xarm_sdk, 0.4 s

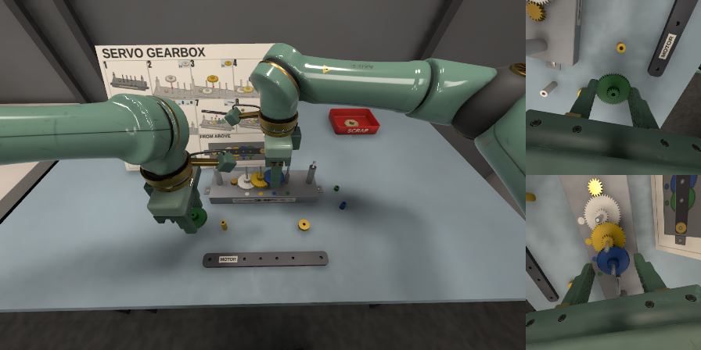R 518 -80 73, 0 0 -100, 99 -12 0, 59. L 433 99 60, 0 0 -100, -99 12 0, 46. Base. Head -8 49. Camera 216 -11 414, 65 -9 -75, -14 -99 0
right.set_servo_cartesian([518.1, -79.9, 73.1, -180.0, -0.1, 83.0])
right.set_gripper_position(455)
left.set_servo_cartesian([433.1, 99.1, 60.0, 179.9, 0.1, -97.1])
left.set_gripper_position(355)
base.move(0.0, 0.0, 0.0)
head.move(-8.0, 48.9)

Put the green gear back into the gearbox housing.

right.set_servo_cartesian([497.4, -123.2, 121.8, -179.9, 0.0, 83.0])
right.set_gripper_position(224)
left.set_servo_cartesian([454.3, 45.1, 120.9, 179.8, 0.2, -97.0])
left.set_gripper_position(278)
base.move(0.0, -0.1, 0.0)
